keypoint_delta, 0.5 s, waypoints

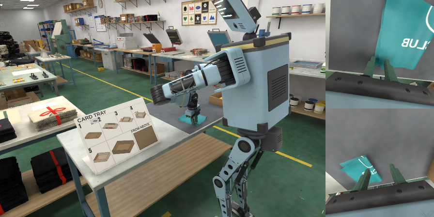R 209 567 1467, 16 97 -18, 76 0 65, 54. L 195 649 1241, 16 97 16, 66 -23 72, 26. Base. Camera 1474, -2 40 92, 100 5 0

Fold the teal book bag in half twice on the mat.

R500500500 L497468497 B500500500
